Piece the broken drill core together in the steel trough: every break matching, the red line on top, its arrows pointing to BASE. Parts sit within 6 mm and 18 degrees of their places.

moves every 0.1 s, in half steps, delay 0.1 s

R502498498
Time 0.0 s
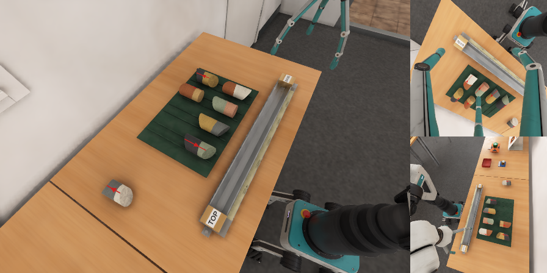C560 R576589375500600500460500408175t500404700i583548700m417548700e657539402

R488500502502488500500t500506500i495497500m505497500
R467504508504470499500t500512500i490494500m510494500e474496505
R444508514508448499500t500512500i490494500m510494500
R424512520510432498500t500511500i491495500m509495500
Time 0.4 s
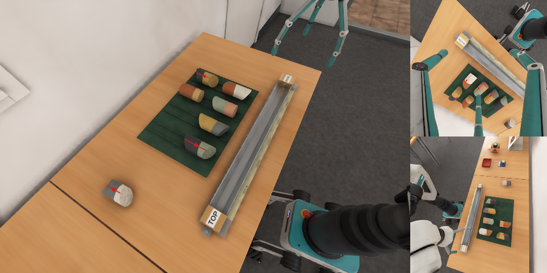C560 R574590376500600501467501406161t500413700i575543700m425543700e656538402

R414516521512422498500t500511500i490495500m510495500
R411516524514416500500t500511500i490495500m510495500
R409516524514414501500t500511500i491495500m509495500
R411516526513414504500t500511500i491494500m509494500e449482497
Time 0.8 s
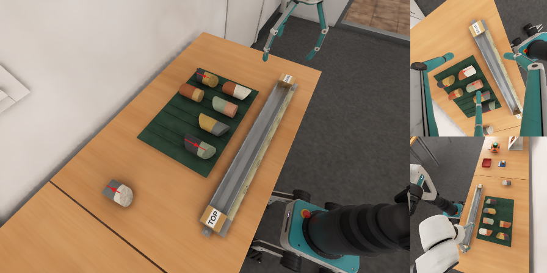C560 R561592380500600507506507400134t500427700i563537700m437537700e646534402

R412516528513412506500t500511500i491494500m509494500e457488498
R412516528514412508500t500511500i490494500m510494500e463494498
R412516528512412510500t500511500i490495500m510494500e467500500
R412516528512414510500t500501500i498499500m502499500
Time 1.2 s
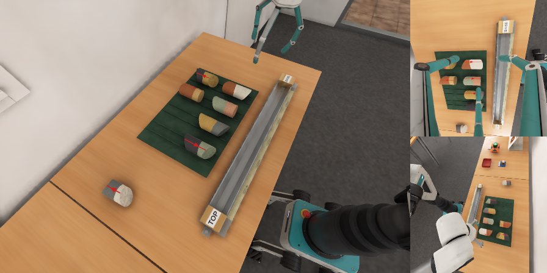C560 R547595385494599512549513414106t500441700i552530700m448530700e637531401

R412518530510414510500t500514499i483490499m517490499
R412516530510414510500t500503500i498499500m502499500
R412518532508414513500t500511499i487493499m513493499
R412518532506412513500t500497500i504502500m496503500
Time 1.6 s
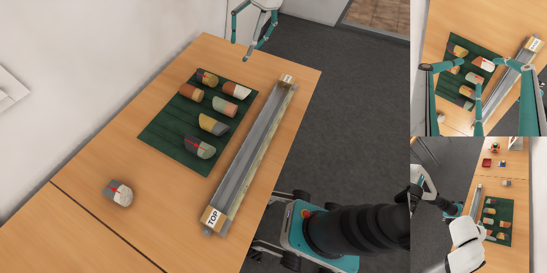C560 R533598389484598511581519444084t500451699i542524700m458524700e632531401

R412522530505412515500t500497500i503502500m497502500
R412524528505412515500
R413532526503414516500e462532503
R414538521501414516500
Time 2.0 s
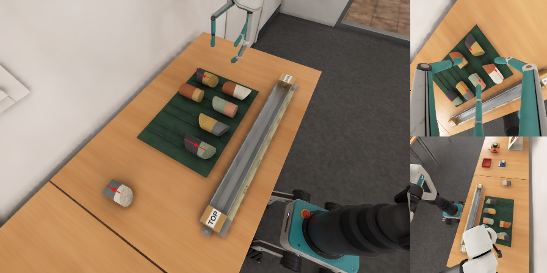C560 R519602394474597503596526486090t500448699i544526700m456526700e627535402

R418548517500414514500
R423556512499414514500
R428564505497414515500
R435570497495412515500
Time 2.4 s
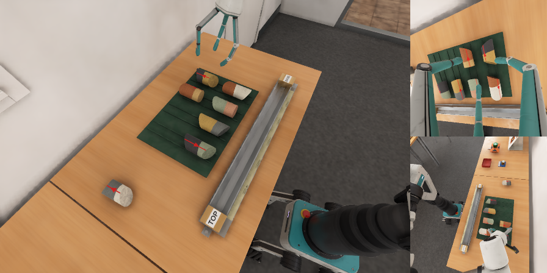C560 R506609396469595490590532528090t500448699i545526700m456526700e619540402

R443576490495412515500
R452582482492414514500
R464576478492422512500
R474566478494434509500
